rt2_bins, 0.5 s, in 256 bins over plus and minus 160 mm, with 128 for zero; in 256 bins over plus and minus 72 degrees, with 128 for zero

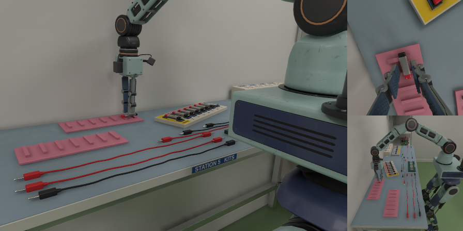R 644 70 46, 0 0 -100, -100 0 0, 26. Base. Camera -188 500 284, 77 -58 -27, -60 -80 4

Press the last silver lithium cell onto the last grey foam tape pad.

0 128 128 121 128 128 128 207 128 128 128
